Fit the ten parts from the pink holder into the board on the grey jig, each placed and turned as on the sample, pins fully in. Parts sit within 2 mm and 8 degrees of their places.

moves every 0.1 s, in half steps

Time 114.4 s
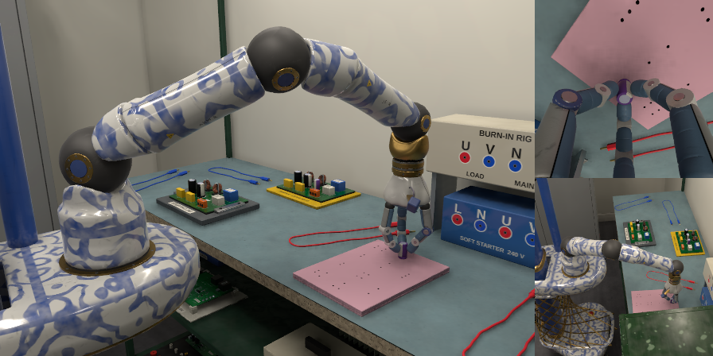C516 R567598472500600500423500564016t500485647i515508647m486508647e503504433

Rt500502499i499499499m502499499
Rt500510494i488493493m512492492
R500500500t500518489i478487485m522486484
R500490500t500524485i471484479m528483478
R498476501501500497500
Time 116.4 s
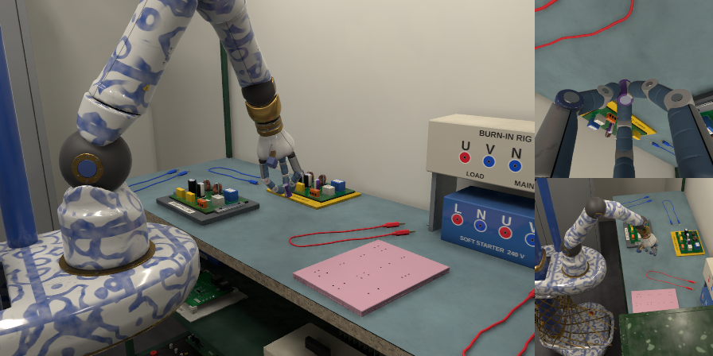C516 R508580525523595523422504562011t500488646i513507646m488507646e469469452

R398500589508496510500i472486479
R398500589508496510500e497508548
R398500589508496510500e497512552
R399500590505496509500e495516558
R399500590501496511500
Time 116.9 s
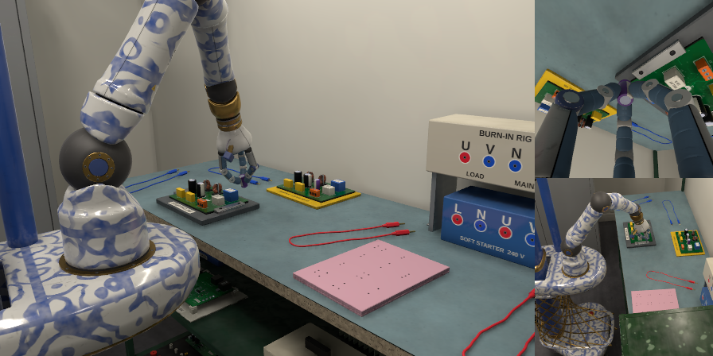C516 R481580548515595529420494560011t500488646i513507646m488507646e467471466

R406500587491498512500
R416500579478498514500
R431500566469498515500
R449506549466498512500
R468520529471498509500
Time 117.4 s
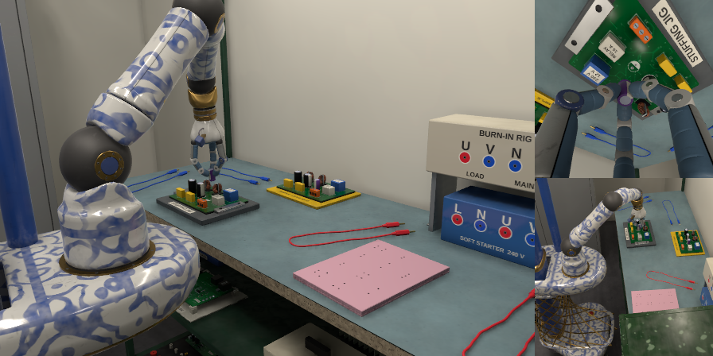C516 R460580567503600509420497559011t500488646i513507646m488507646e468484488

R482536517481500506500
R494544506
R498546501
R502536499
R502526499500500500500
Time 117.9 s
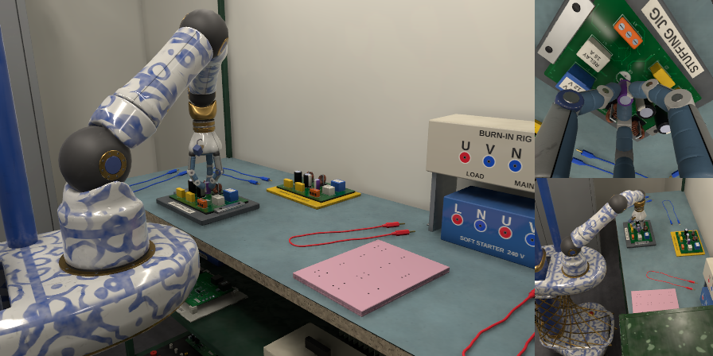C516 R458591569500600500420500560011t500488646i513507646m488507646e469493496

hold
hold
hold
R500500500
hold
R502502499500506500500
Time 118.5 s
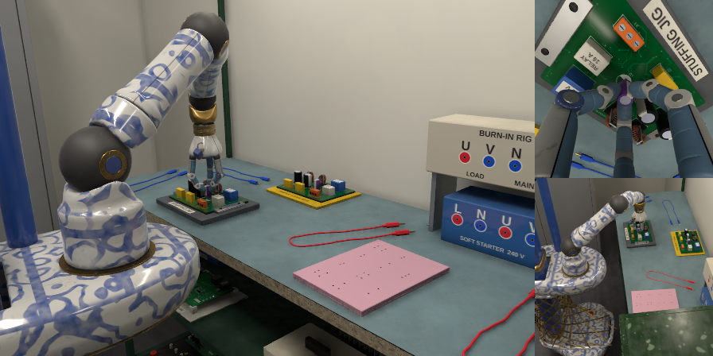C516 R458592568500600500420500560011t500488646i513507646m488507646e469494497

R504502500501510502500
R503502501
R502504499
R499506498
R499508498
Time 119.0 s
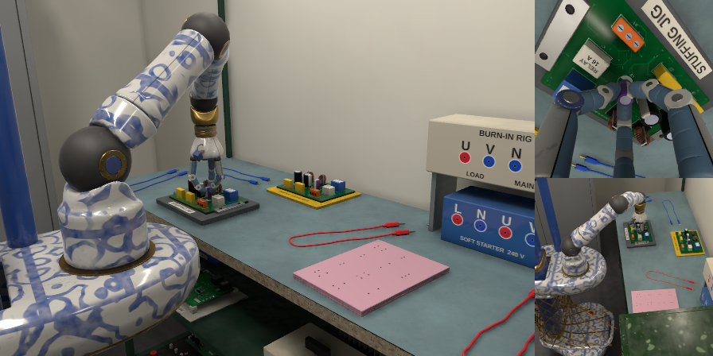C516 R458594568499600501422499563011t500488646i513507646m488507646e469494497

R500508500
R500508500
R500506500
hold
R500500500
hold
Rt500521487i471487479
hold
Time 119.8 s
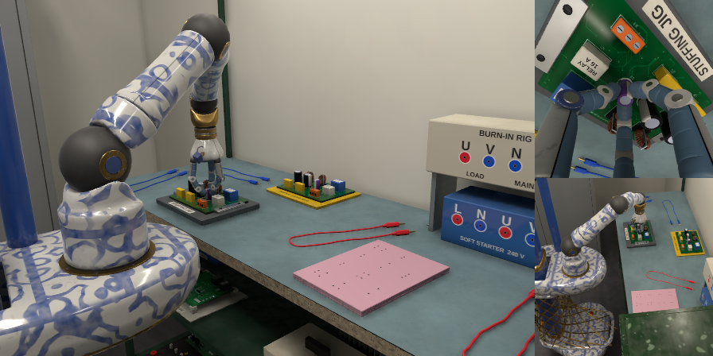C516 R458595568499600500422499563011t500488646i513507646m488507646e469494497

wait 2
Rt500513493i481491489m518489489
Rt500502499i497498499m503498499
Rt500499500i501500500m499500500
Rt500499500i501501500m499501500
Rt500499499i501501499m499501499
Rt500498499i501501499m498501499
Rt500494500i504503500m496502500
Rt500494500i505503500m496502500
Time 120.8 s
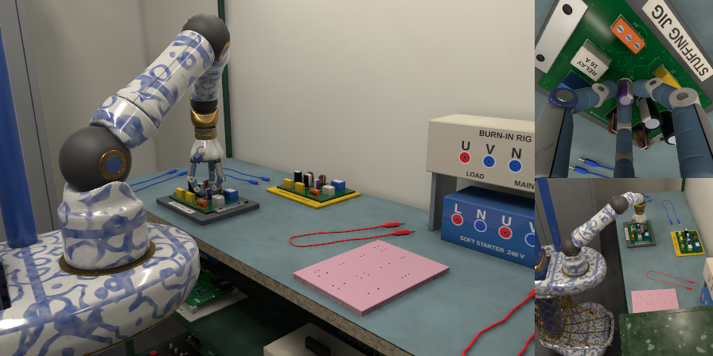C516 R458595568499600500422499563022t500482646i517510646m484510646e469495497

Rt500496501i503502501
hold
R500496500i499499501
R500490500i499499500
R499478498500502500500t500495500i503502500m495502501
R495458498502506499500t500490500i508505500m491505501
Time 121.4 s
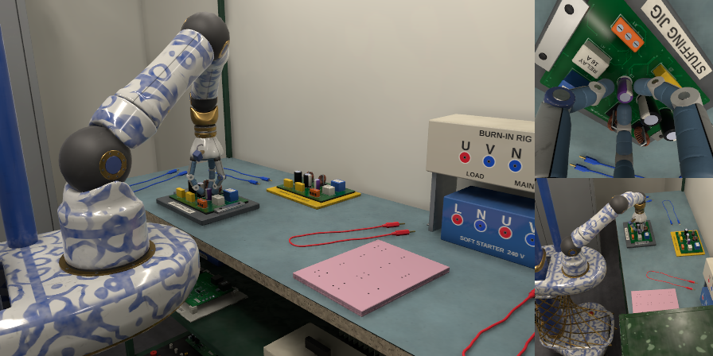C516 R458593568499600501423499563027t500478647i519511647m481511646e469493497

R486440499509516500500
R466428496522534499500t500494500
R450428493533550502500
R443430493537556505500
R449442494534550508500i501500500
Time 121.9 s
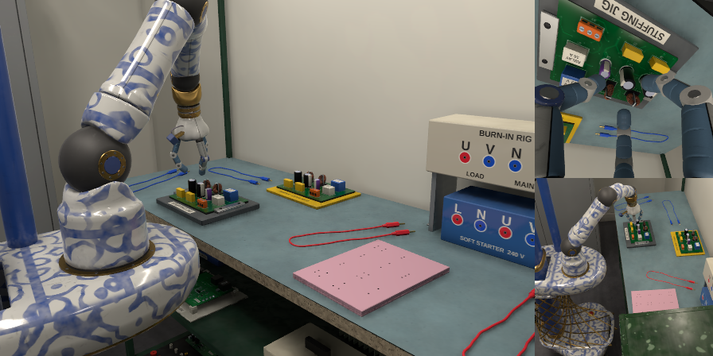C516 R449575568503598522447483583046t500469647i526516647m473516647e459476484

R461460496527536508500
R478480498515522506500
R491492500506510503500
hold
hold
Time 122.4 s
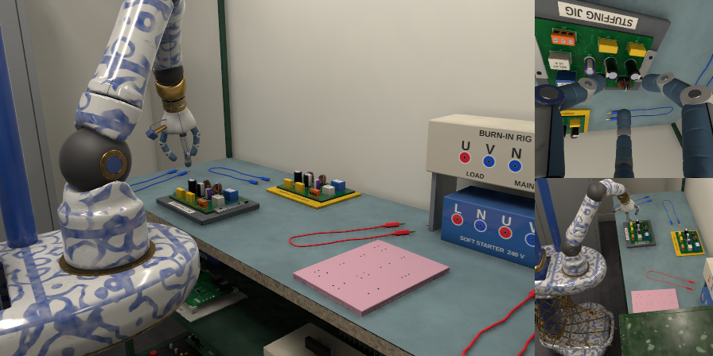C516 R443570568504594534464469588046t500469647i527515647m473516647e452469478

hold
hold
hold
hold
hold
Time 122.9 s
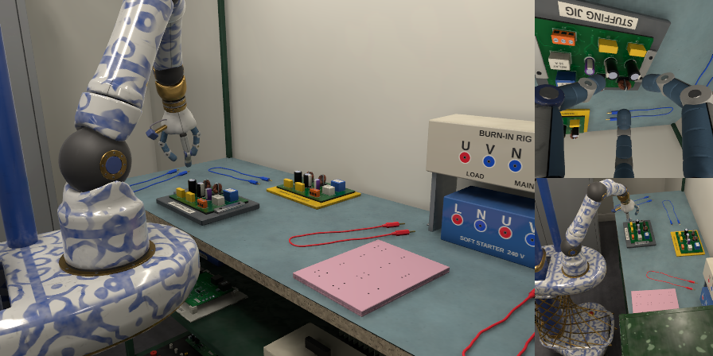C516 R443570568504594534464469588046t500469647i527515647m473516647e452470478

hold
hold
hold
hold
hold
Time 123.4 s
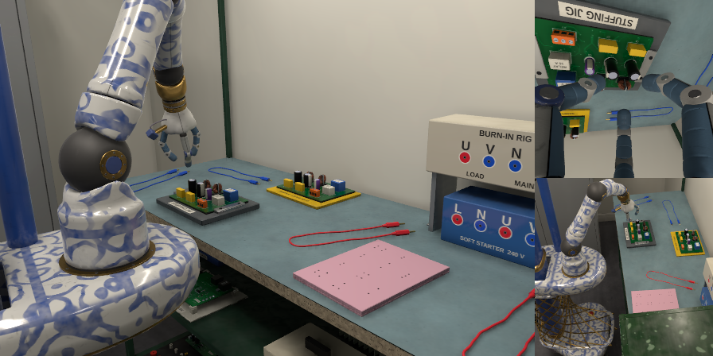C516 R443570568504594534464469588046t500469647i527515647m473516647e452470478

done
